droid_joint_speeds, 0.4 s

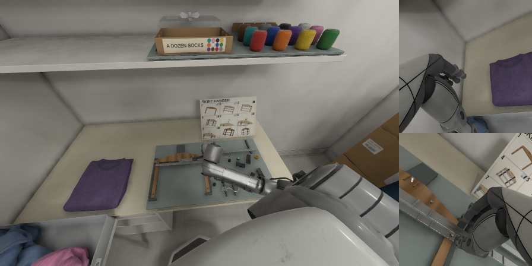R joints 3 34 -35 116 -5 -81 67, 512 -291 840, 1 -1 -100, 92 -39 1, 11, tips 16 36 134, 26 63 135, 7 63 135, -11 46 60. L joints 1 76 13 136 65 -82 42, 496 450 1171, 0 0 -100, -100 0 0, 104, tips 9 10 133, 25 -112 135, 6 -113 135, -11 -113 131. Torso joints 835. Base. Head -29 46. Camera 125 -37 1535, 61 -33 -72, -48 -88 0

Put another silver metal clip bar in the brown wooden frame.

[0.15, -0.40, -0.33, -0.08, -0.34, -0.31, 0.13, 1.00, 0.000, 0.000, 0.000, 0.000, 0.000, 0.000, 0.000, 0.000, 0.000, 0.000, 0.000, 0.000, 0.00, 0.00, 0.00, 0.00, 0.00, 0.00, 0.00, 0.00, 0.000, 0.000, 0.000, 0.000, 0.000, 0.000, 0.000, 0.000, 0.000, 0.000, 0.000, 0.000, 0.002, 0.000, 0.000, 0.000, 0.00, 0.00]
